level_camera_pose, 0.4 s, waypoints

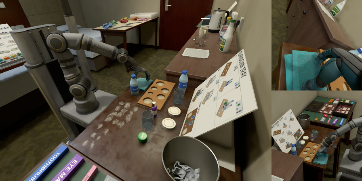R 9 445 737, 0 100 0, 97 0 26, 64, tips 13 1 105, 18 78 105, 3 77 105. Base. Camera 481, -4 58 81, 100 7 0
R502611434500600500597500526064t500500500i500500500m500500500 B500500500

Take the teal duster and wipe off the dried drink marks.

R502616434500600500597500526064m500501500
